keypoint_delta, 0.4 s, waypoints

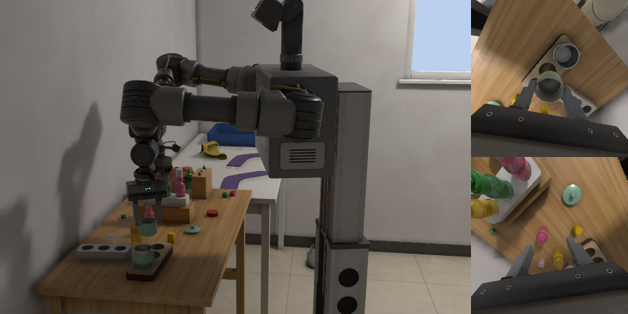R -268 576 1744, 0 100 0, 81 0 -59, 66. L -262 592 1508, -1 100 0, -95 -1 -32, 53. Camera 733, 0 26 97, 100 0 0

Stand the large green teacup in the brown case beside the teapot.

R499501501500501499500500498 L503554500511500503493500497
